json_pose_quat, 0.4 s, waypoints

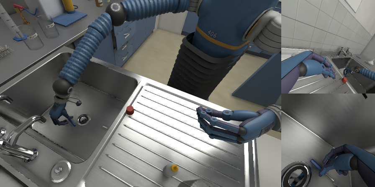R 1031 -127 34, -9 -2 -100, 95 28 -9, 21, tips 15 24 144, 24 59 142, 7 59 142, -9 31 71. L 623 321 437, 31 -85 -42, -94 -34 0, 0, tips 15 -36 144, 23 -46 142, 6 -45 142, -10 -51 137. Camera 881 360 748, -36 -47 -80, -83 55 5
{"right": {"position": [1.031, -0.127, 0.034], "rotation": [0.029, -0.597, -0.801, 0.037], "gripper": 0.021, "thumb": [0.015, 0.024, 0.144], "index": [0.024, 0.059, 0.142], "middle": [0.007, 0.059, 0.142], "ring": [-0.009, 0.031, 0.071]}, "left": {"position": [0.623, 0.321, 0.437], "rotation": [0.308, 0.689, -0.483, 0.444], "gripper": 0.000, "thumb": [0.015, -0.036, 0.144], "index": [0.023, -0.046, 0.142], "middle": [0.006, -0.045, 0.142], "ring": [-0.010, -0.051, 0.137]}}

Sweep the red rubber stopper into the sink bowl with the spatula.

{"right": {"position": [1.031, -0.126, 0.013], "gripper": 0.020, "ring": [-0.009, 0.032, 0.070]}, "left": {"position": [0.624, 0.321, 0.437], "rotation": [0.306, 0.691, -0.481, 0.445], "thumb": [0.015, -0.039, 0.142], "index": [0.022, -0.044, 0.141], "middle": [0.006, -0.044, 0.141]}}
